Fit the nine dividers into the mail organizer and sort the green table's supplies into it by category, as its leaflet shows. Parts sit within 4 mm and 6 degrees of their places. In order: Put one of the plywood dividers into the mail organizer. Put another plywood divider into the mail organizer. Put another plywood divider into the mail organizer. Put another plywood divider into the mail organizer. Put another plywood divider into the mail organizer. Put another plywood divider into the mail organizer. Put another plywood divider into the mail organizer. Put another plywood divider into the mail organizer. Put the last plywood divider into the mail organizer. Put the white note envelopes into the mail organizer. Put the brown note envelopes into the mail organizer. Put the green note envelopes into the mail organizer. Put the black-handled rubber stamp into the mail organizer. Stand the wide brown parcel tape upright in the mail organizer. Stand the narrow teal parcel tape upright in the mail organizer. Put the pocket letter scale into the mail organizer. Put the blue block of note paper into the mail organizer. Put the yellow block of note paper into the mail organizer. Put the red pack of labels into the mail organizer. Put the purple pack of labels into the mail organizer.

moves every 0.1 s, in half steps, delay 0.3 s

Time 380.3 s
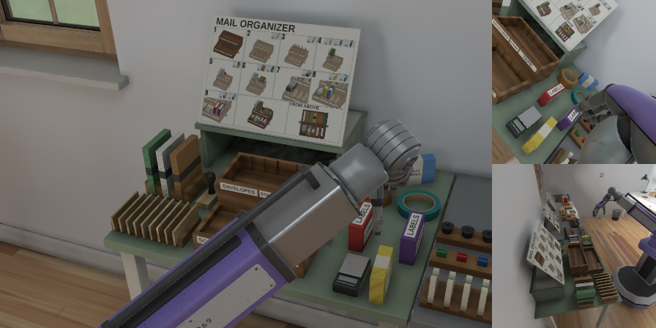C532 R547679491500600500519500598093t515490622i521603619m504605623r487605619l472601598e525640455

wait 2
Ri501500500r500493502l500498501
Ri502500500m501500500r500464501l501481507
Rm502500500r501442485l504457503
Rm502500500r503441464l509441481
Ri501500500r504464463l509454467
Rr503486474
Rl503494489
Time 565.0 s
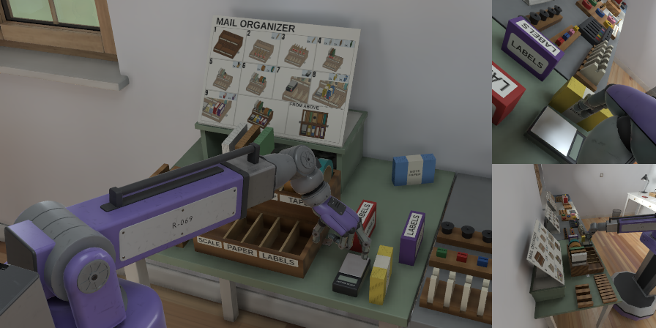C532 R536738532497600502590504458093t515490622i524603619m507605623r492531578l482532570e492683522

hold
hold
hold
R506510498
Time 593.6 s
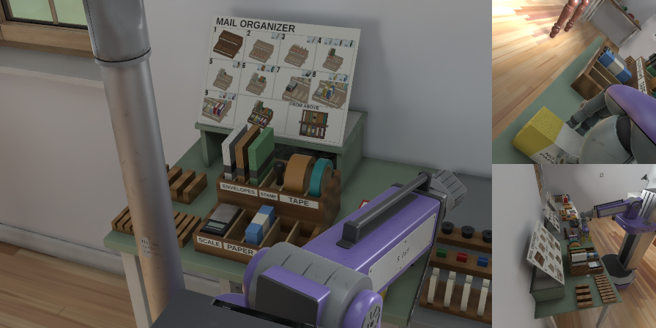C532 R556737521500600500407500536025t516528622i524568623m506567623r492529572l483531562e569681495

R425448550500502498500r500499496
R417452556
R413456555500502498500i499489498r500500497l500501499
R415460554
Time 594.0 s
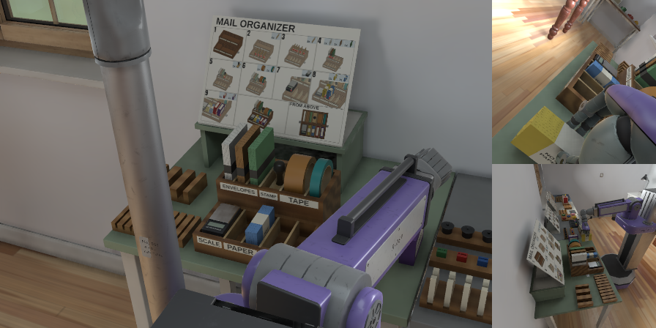C532 R546726529501600499407502536025t516528622i523568623m506567623r492528567l483530558e560672501

R413462553500502500500
R413462553500504500500r500501498
R411462553500504498500
R411464551
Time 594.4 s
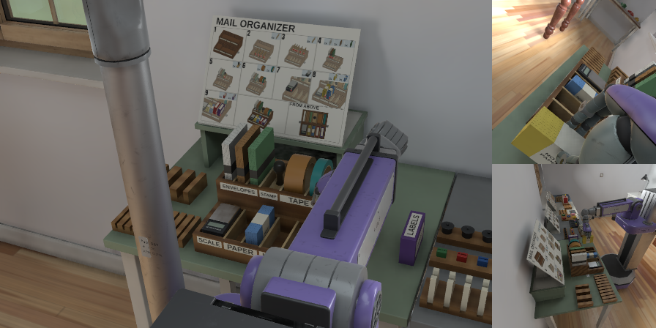C532 R527717541503600499407504537025t516528622i523568623m506567623r492528565l483531557e544665511

R407466551500502500500
R407468551500504500500
R405476549500504498500
R403484547
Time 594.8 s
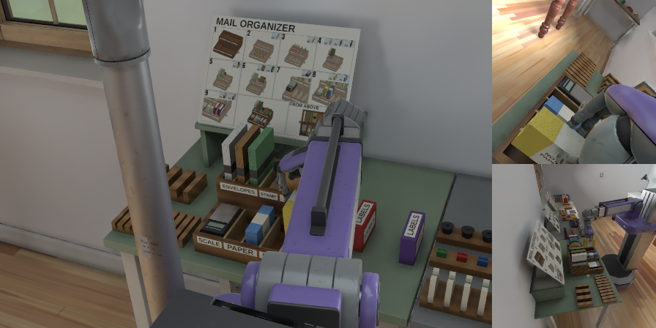C532 R508710552505600497408506539025t516528622i523568623m506567623r492529565l483531557e528658521

R409508545500502500500
R416532540500502500500
R440552527
R469560512502502500500
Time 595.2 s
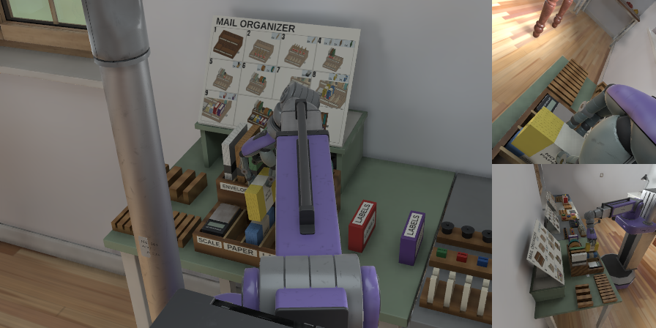C532 R488708562507600496409508541025t516528622i523568623m506567623r492529565l483531557e511656531

R490552503
R498536500
R502518498
R502508498
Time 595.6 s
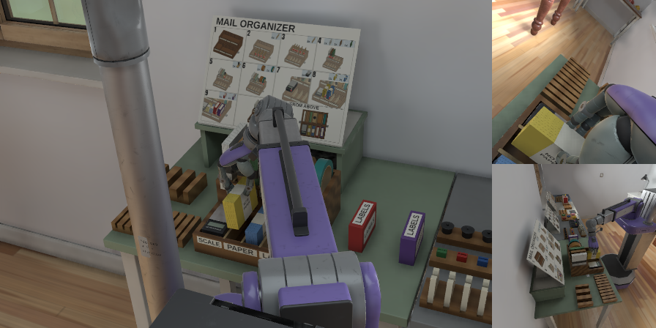C532 R479719566508600496410508542025t516528622i523568623m506567623r492529565l483531557e504666535

hold
hold
hold
hold
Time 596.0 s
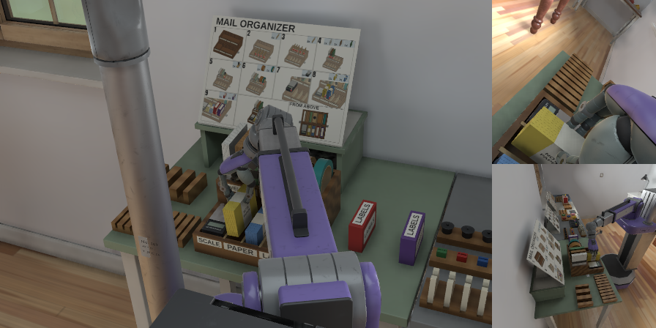C532 R479722566507600497410508542025t516528622i523568623m506567623r492529565l483531557e504668535

hold
R502496498
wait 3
R500506498500496500500
R500516498498494500500
R500526498t501523491r500500498
R502530498
R502532498
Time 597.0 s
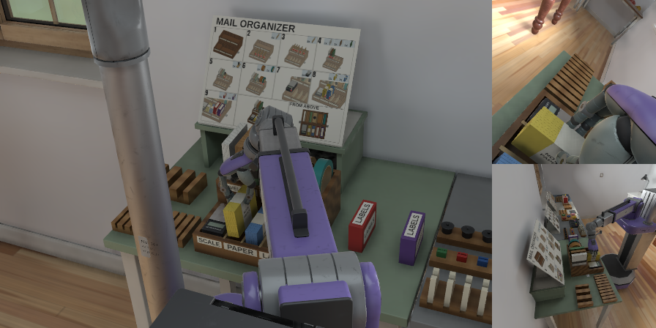C532 R479724566507600496409508540025t516528622i523568623m506567623r492529565l483531557e504670535

R500532498
R500528498
R500522498
R502512498
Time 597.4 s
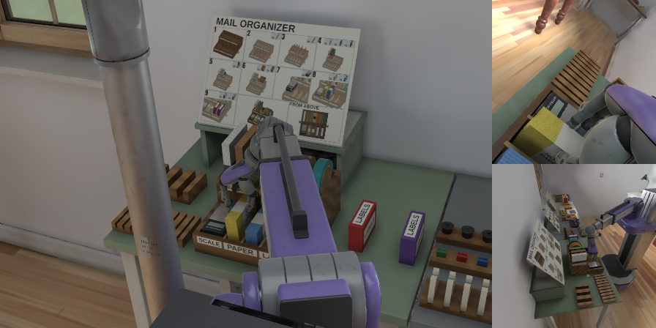C532 R479732566507600496409509539025t515528622i523568623m506567623r492529564l483531556e504676536

hold
hold
Rt501512497i500494499m500493498r500500499
Rt501500500i500499500m500499500r500500501
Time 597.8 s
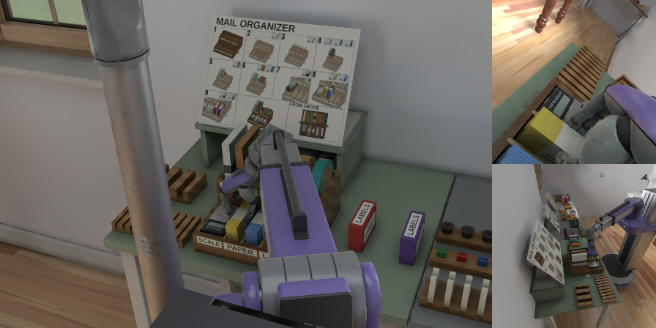C532 R479735566507600496408508539025t515528622i523568623m506567623r492529564l483531556e504679536

R500496498t500499500i500501500m500501500r499500500
Rr500500499
Rt500500499i500501500m500501500r500500499
R502494498i500501500m500501500
R502482498t500496500i500505500m500505500r500500501
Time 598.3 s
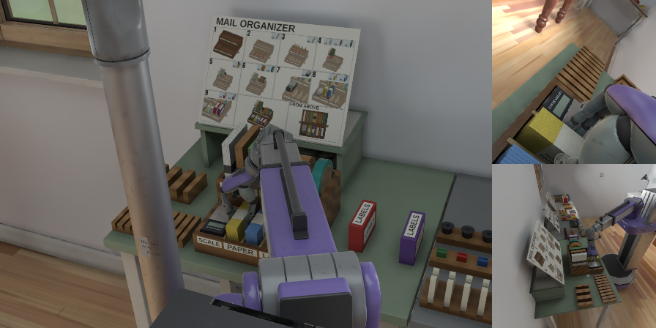C532 R479735566507600496409509539029t515525622i524569623m506569623r492529565l483531557e504678536

R502466498t500498500i500502500m500502500r500500503l500500502
R510450495t500496500i500504500m500504500r500501506
R524440491t500494500i500506500m500506500r499501506l500499506
R549438485t500495500i500505500r499502508l500500509
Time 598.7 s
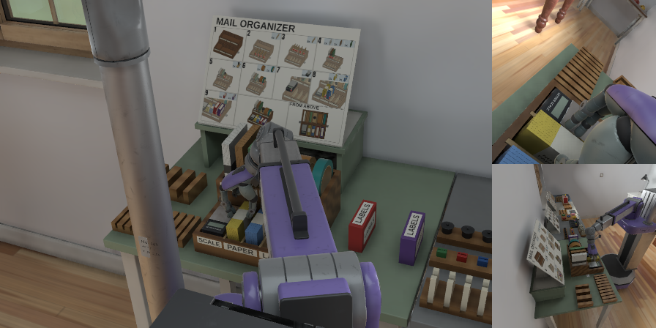C532 R479731566508600496409509539035t515523622i524572623m506572623r492529566l483531557e504676536

R573442478m500503499r499502507l500501509
R589452477500500502500r500501503l500500505
R597464481r500500502l500501503
R601472485502502502500r500500501l500501502
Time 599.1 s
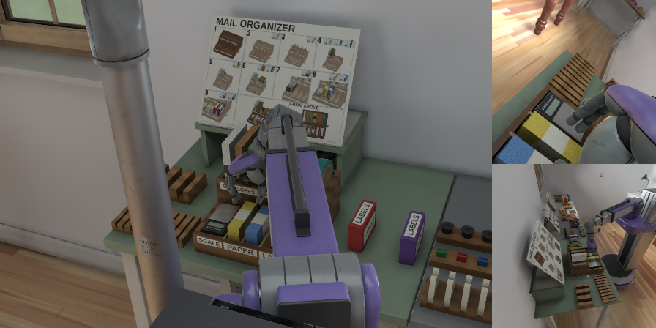C532 R489719563507600496409508540045t515518622i524578623m506578623r491531575l483531566e512665532

R605478488502504502500
R605484492502504504500l500501502
R606490498502502504500
R608496502502502504500
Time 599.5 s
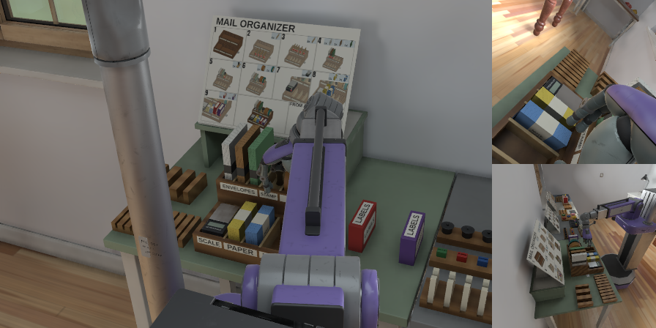C532 R510713560505600498409505541046t515517622i524578623m506578623r491531578l483532569e530661529

R606504504502504502500
R604516510502504502500
R599528513502504502500
R585546515
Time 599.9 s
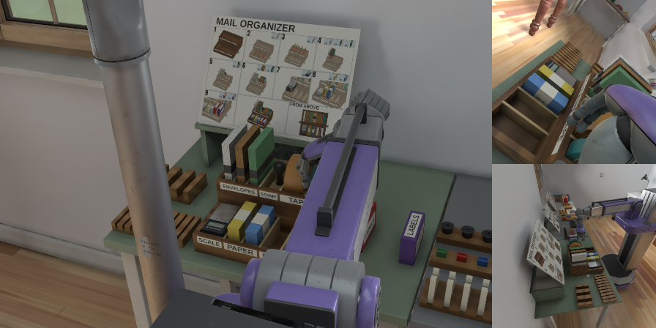C532 R532712561501600499410501543046t515517622i524578623m506578623r491531578l482532570e550661529

R565560513
R542564510
R524560505
R508544500
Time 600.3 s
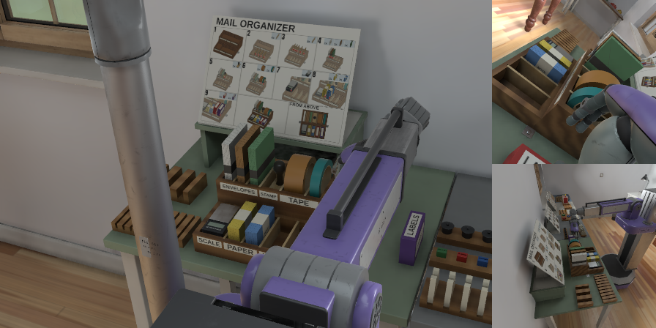C532 R550721564500600500411500545046t515517622i524578623m506578623r491531578l482532570e566669532

R502526498
R500510498
R500502498
hold
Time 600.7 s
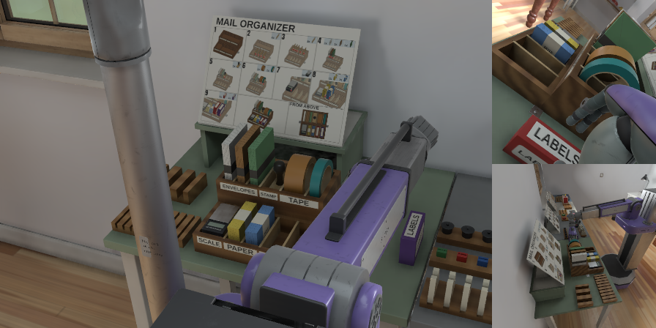C532 R553731565500600500411500545046t515517622i524578623m506578623r491531578l482532570e568678533

hold
hold
R500510498
R500522498
R500526498
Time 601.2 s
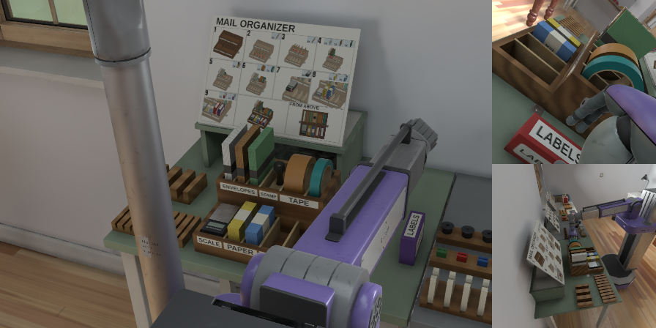C532 R553732565500600500411500545046t515517622i524578623m506578623r491531578l482532570e568678533

R500524496t500501500i500497500m500499500
R500514498t500505500i500494500m500496500
R500506498i500494500
Rt500504500i500493500m500496500
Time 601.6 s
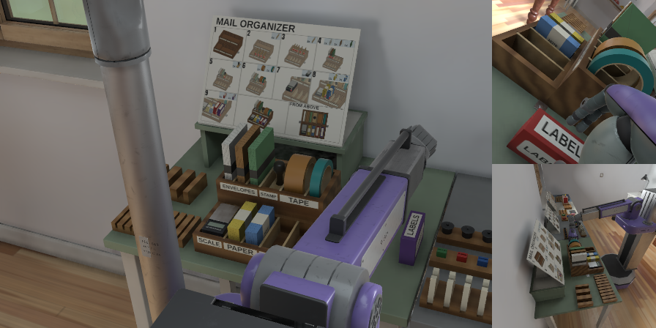C532 R553737565500600500411500545045t515517622i524577623m506578623r491531578l482532570e568682533

Rt500504500i500493500m500496500
Ri500498500m500496500
Rt500499500m500496501
Rm500496501
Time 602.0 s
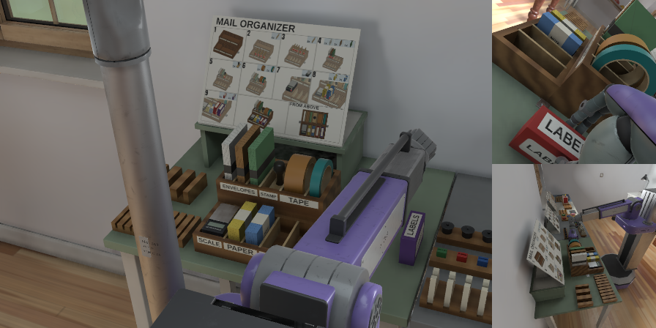C532 R553738565500600500411500545034t515522622i524570623m506572623r491531578l482532570e568683533

Rt500506499i499493499m500499499
Rt501517496i499489498m500496497r500499496l500500498
Rt502525492i498486497m500491496l501499496
Rt503525492i498485497m500490497r500499496
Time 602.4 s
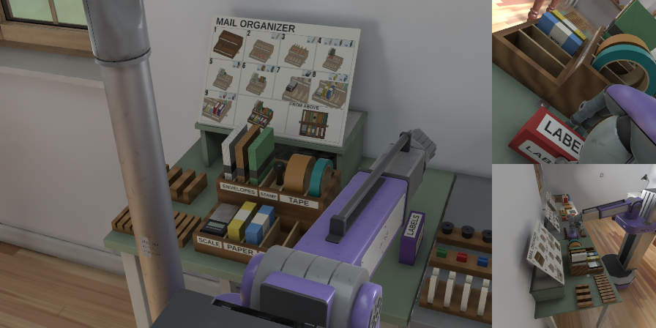C532 R553738565500600500411500545033t515521622i524569623m506569623r491531578l482532570e568683533

Rm499489497r500499496l502499496
R500494498i498484496r500499496l501500496
R500476498r500499496l501500496
R498454494i498485496m500491496r500499496l501500496
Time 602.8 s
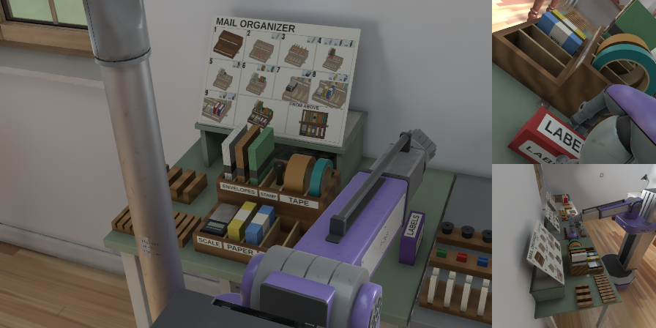C532 R553738565500600500411500545029t515524622i524568623m506569622r492530574l483531565e568683533

R489430483502500500500r500499496l501500496
R479410473i499486497m500491497r500499496l500500497
R464406460502500500500r500499496l500500498
R448414453504500500500r500500496
